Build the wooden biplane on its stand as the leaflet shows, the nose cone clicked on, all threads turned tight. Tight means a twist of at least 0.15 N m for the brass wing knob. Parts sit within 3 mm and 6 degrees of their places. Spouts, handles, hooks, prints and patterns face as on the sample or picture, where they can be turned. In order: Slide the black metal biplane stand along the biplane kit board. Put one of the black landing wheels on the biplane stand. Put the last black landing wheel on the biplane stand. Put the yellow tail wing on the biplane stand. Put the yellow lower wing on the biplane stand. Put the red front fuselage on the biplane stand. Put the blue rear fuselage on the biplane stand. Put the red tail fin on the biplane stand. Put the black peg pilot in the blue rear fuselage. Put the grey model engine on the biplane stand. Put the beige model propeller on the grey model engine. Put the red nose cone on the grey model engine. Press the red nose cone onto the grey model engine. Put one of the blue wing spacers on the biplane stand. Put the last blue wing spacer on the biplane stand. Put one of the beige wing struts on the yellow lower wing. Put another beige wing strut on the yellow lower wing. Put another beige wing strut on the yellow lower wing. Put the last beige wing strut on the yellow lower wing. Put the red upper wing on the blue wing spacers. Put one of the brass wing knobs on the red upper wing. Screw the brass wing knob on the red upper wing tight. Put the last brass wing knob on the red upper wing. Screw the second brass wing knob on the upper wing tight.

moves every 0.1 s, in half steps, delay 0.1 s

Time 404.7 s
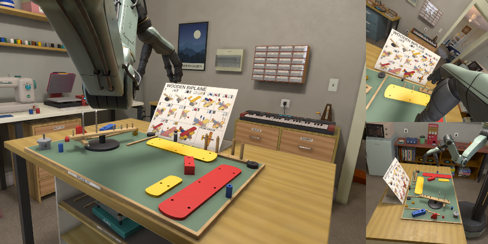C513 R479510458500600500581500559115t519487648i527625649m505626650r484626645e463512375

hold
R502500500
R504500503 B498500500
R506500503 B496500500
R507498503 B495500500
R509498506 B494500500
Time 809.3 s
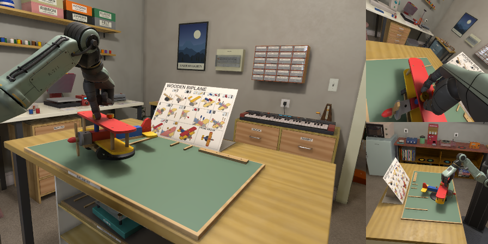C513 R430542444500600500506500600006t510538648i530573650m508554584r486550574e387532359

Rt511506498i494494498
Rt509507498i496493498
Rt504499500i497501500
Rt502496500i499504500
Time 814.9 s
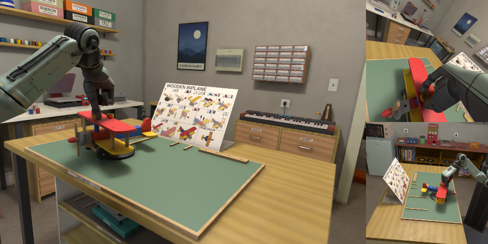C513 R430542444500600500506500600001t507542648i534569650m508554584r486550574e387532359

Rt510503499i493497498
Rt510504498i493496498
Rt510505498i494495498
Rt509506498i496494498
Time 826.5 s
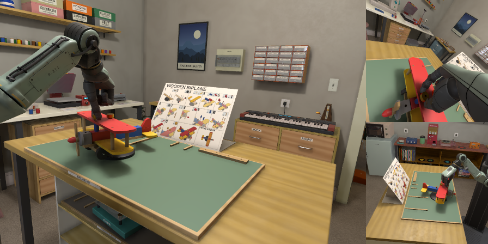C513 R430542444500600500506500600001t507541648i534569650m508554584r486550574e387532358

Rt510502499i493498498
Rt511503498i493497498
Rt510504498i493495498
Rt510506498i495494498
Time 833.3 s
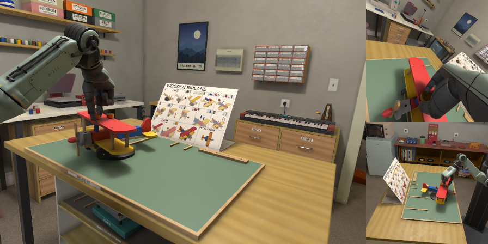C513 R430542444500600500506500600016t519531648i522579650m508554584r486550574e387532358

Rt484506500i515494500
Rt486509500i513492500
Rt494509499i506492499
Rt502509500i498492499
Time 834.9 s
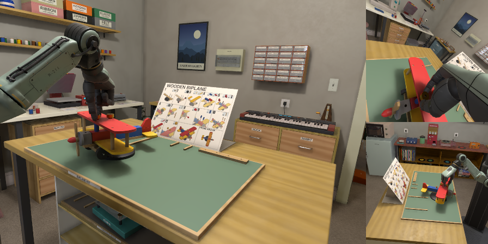C513 R430543444500600500506500600009t519536648i521575650m508554584r486550574e387532358

Rt501495500i500505500
R500500500t498496500i503504500
Rt492499500i509501500
Rt486504500i514496500
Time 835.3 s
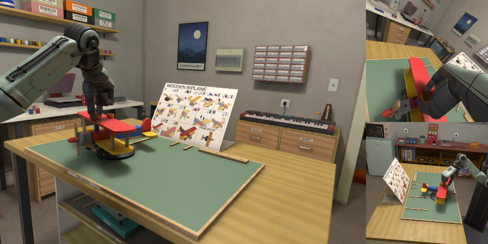C513 R430543444500600500506500600017t519531648i523580650m508554584r486550574e387532358

Rt484508500i514492500
Rt490509500i508492500
Rt499509499i501492499
Rt506509499i496492498
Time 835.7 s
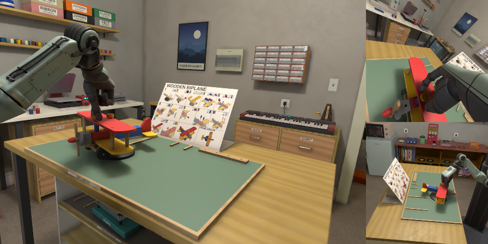C513 R430543444500600500506500600003t503541648i538570650m508554584r486550574e387532358

Rt507508499i495492498
Rt506503500i496495499
Rt506502500i496496499
Rt508502500i496497499
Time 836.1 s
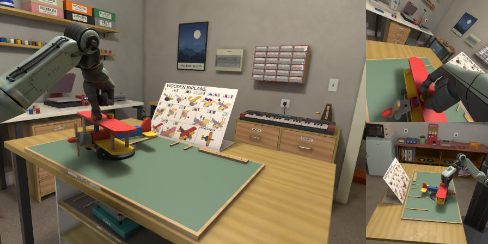C513 R430542444500600500506500600000t506543648i535568650m508554584r486550574e387532358

Rt509502499i495498498
Rt510502499i493498498
Rt511503499i493497498
Rt511504498i494496498
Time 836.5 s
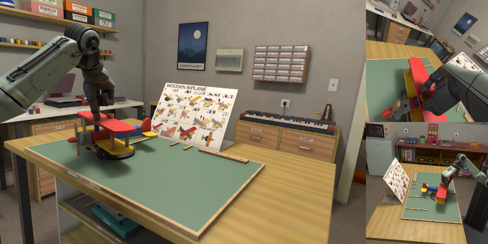C513 R430543444500600500506500600007t512537648i527573650m508554584r486550574e387532358

Rt510506498i495494498
Rt508507498
Rt503498500i497502500
Rt502495500i499505500
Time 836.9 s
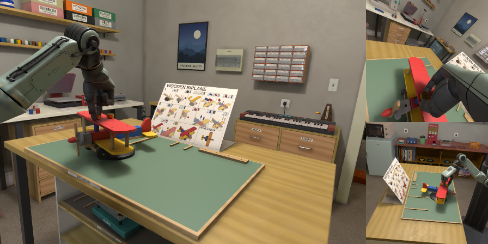C513 R430543444500600500506500600011t519535648i521575650m508554584r486550574e387532358

Rt500495500i500505500
Rt494498500i506503500
Rt487503500i512498500
Rt484507500i515493500
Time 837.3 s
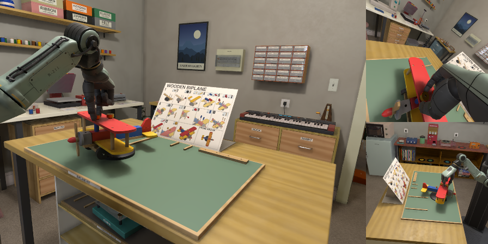C513 R430543444500600500506500600016t513532648i528579650m508554584r486550574e387532358

Rt488509500i511491500
Rt496508500i504492500
Rt503508500i497492499
Rt507508499i495492498
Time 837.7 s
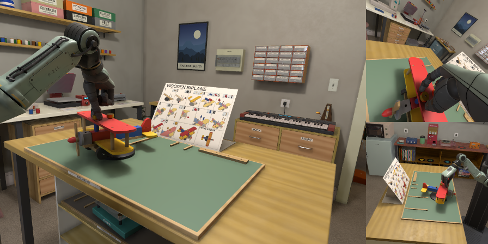C513 R430543444500600500506500600001t504542649i537569650m508554584r486550574e387532358

Rt507505499
Rt507503499i497496498
Rt507503499i496496498
Rt508502499i494497498
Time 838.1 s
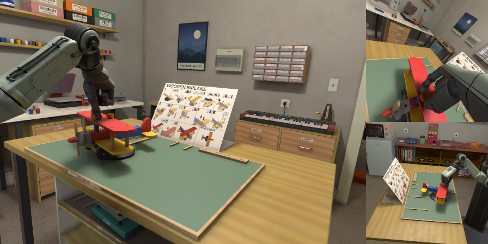C513 R430543444500600500506500600001t507541648i535569650m508554584r486550574e387532358

Rt509502499i493497498
Rt511503499i493497498
Rt511504499i493496498
Rt511506498i494495498
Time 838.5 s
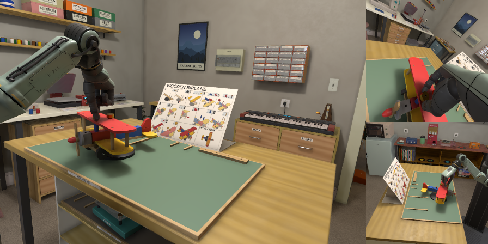C513 R430543444500600500506500600009t514536648i526574650m508554584r486550574e387532358

Rt509507498i496494498
Rt504499500i497501500
Rt503497500i499504500
Rt502496500i500504500
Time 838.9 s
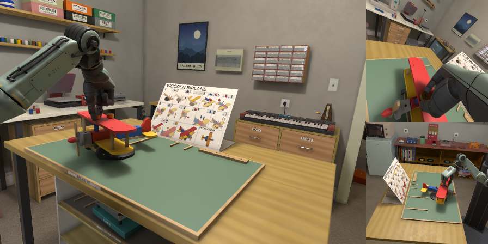C513 R430543444500600500506500600013t520534648i521577650m508554584r486550574e387532358

Rt497497500i504503500
Rt490500500i510500500
Rt484505500i514495500
Rt485508500i513492500
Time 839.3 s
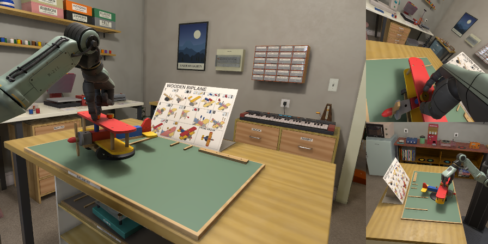C513 R430543444500600500506500600014t510533649i532578650m508554584r486550574e387532358

Rt492509500i507492500
Rt501509499i500492499
Rt506509499i495491498
Rt507507499i495492498
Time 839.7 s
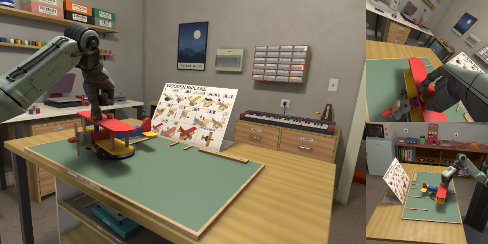C513 R430543444500600500506500600000t504542648i537568650m508554584r486550574e387532358

Rt507504500i496495499
Rt507503500i496496499
Rt509503499i495497498
Rt510503499i494497498
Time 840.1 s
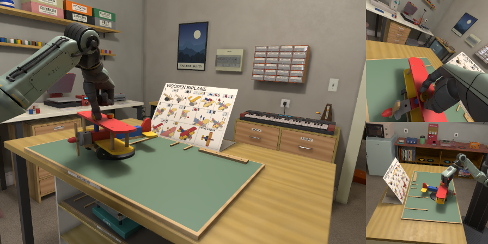C513 R430542444500600500506500600003t507541648i534570651m508554584r486550574e387532358

Rt510503499i493496498
Rt510504498i493496498
Rt510505498i493495498
Rt509506498i495494498
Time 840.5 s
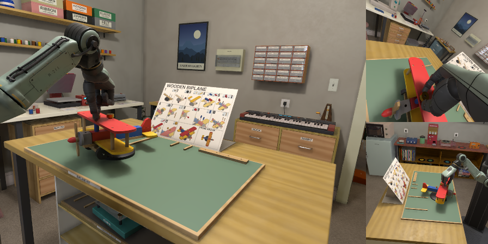C513 R430543444500600500506500600008t515537648i526574651m508554584r486550574e387532358

Rt507507498
Rt502497500i498503500
Rt501495500i499506500
R498500500t499495500i501505500
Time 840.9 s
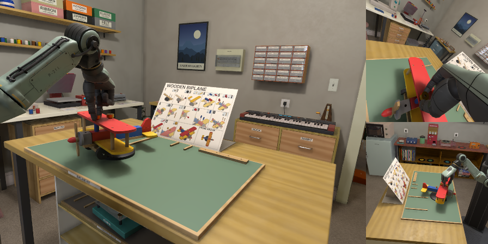C513 R430543444500600500506500600013t520533648i521577650m508554584r486550574e387532358

Rt493498500i507502500
Rt486503500i513497500
Rt484508500i515493500
Rt489509500i510492500
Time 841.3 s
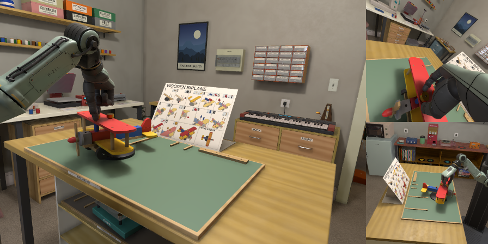C513 R430543444500600500506500600014t509533648i532578651m508554584r486550574e387532358

Rt498508499i503492499
Rt505508499i497491498
Rt507508499i495491498
Rt506504500i496495499
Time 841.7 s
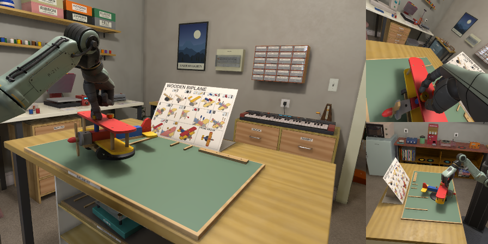C513 R430543444500600500506500600000t505543648i536567650m508554584r486550574e387532358

Rt506503500i496497499
Rt507503500i496497499
Rt508503499i496497498
Rt508503499i495497498
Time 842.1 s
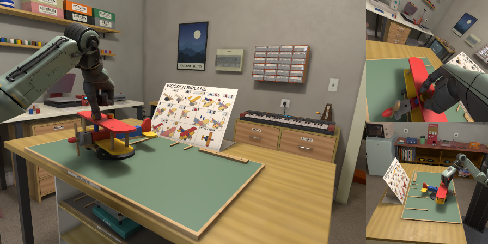C513 R430543444500600500506500600002t507541648i533570650m508554584r486550574e387532358

Rt509503499i495497498
Rt509504499i495496498
Rt508504498i495496498
Rt508505498
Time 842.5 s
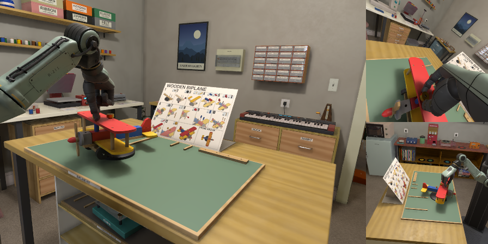C513 R430543444500600500506500600007t513537648i527573650m508554584r486550574e387532358

Rt502498500i498502500
Rt500496500i500505500
Rt499495500i501505500
Rt496498500i504502500
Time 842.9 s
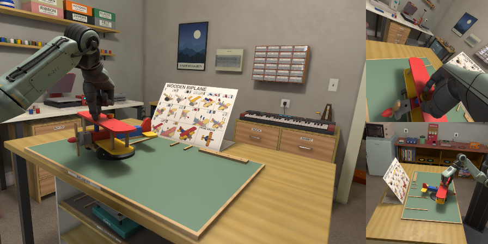C513 R430543444500600500506500600014t515533648i526578650m508554584r486550574e387532358

Rt492502500i509498500
Rt489506500i511494500
Rt491507500i509493500
Rt496507500i503493500
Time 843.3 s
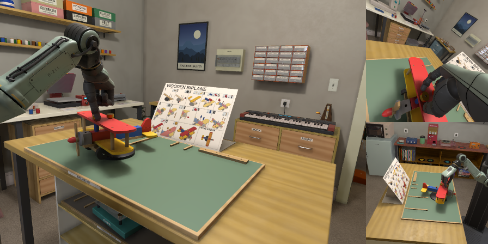C513 R430543444500600500506500600008t503537648i538573650m508554584r486550574e387532358

Rt503508500i498493499
Rt507509499i495492498
Rt507505500i495494499
Rt506503500
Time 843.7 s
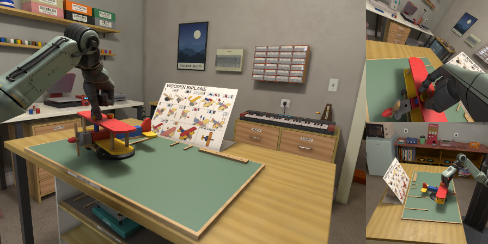C513 R430543444500600500506500600000t506543648i536568650m508554584r486550574e387532358

Ri497496499
hold
Ri497496498
Rt506504499
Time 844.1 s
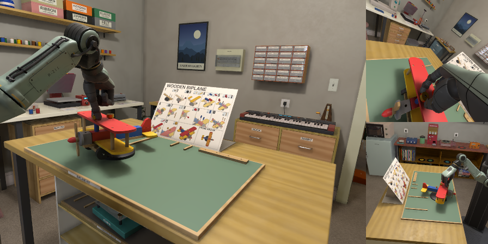C513 R430543444500600500506500600000t506542648i534569650m508554584r486550574e387532358

Ri497496498
Rt506504499i498496498
hold
Rt504506499i498495498
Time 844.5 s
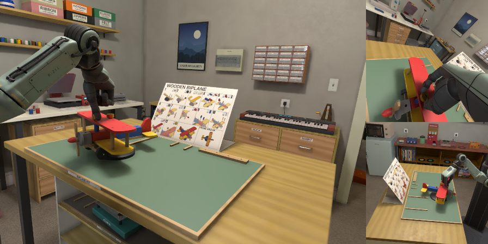C513 R430543444500600500506500600002t508541648i533570650m508554584r486550574e387532358

Rt502502500i500498499
Rt498498500i502502500
Rt497496500i503504500
Rt500494500i500506500
Rt506493500i494507500
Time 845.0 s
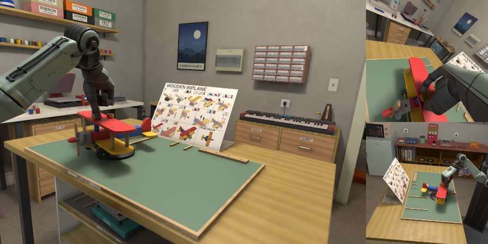C513 R430543444500600500506500600006t505538648i535573650m508554584r486550574e387532358

Rt512494500i489506500
Rt513496500i488504500
Rt498501500i502499500
Rt499500500i500500501m500499504r500499504
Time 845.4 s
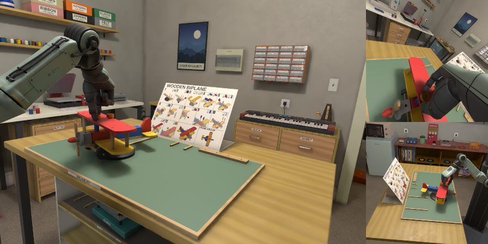C513 R430543444500600500506500600016t517532648i524580650m508554584r486550574e387532358

Rt502499500i496501500m500499505r500499505
Rt506501501i493501500m500499505r500499505
Rt503504501i496497500
Rt501505500i499495500
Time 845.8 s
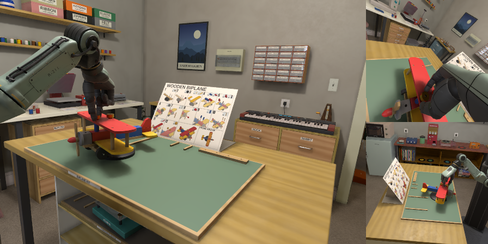C513 R430543444500600500506500600015t519532649i521580650m508553589r486549579e387532358

Rt500506500i500494500
Rt501501500i501494500
R500500500t501502499i501497499
Rt501506498i501494498m500500498r500500498
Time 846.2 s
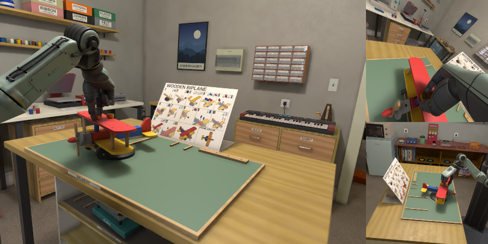C513 R430543444500600500506500600010t519535649i521575651m508552590r486549580e387532358

Rt501510497i501491497m500499496r500500496
hold
Rm500500496r500500496
Rm500500496r500500497
Rm500500496r500500497
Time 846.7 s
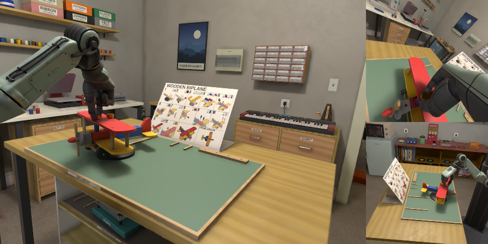C513 R430543444500600500506500600008t520536648i521575650m508552584r486549575e387532358

Rm500500496r500501497
hold
Rm500500496r500501497
hold
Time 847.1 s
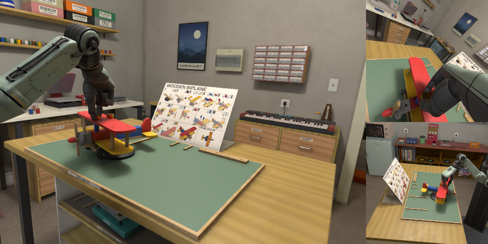C513 R430543444500600500506500600008t520536648i521575650m509552580r486550571e387532358

Rm500501497r500501497
hold
hold
hold
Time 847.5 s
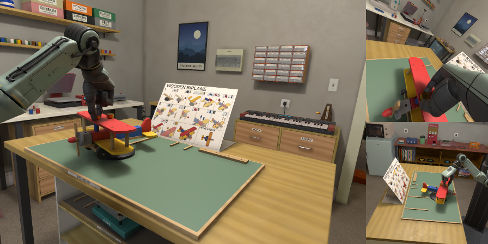C513 R430543444500600500506500600009t520536648i521575650m509553576r486551568e387532358

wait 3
Rt501507498i501493498m500500501r500500501
Rt500498500i500502500m500500502r500499502
Rt499495500i501505500m500500503r500499503
Rt494497500i505503500m500500503r500499503
Rt488501500i511499500m500500503
Rt485506500i514494500m500500503r500500502
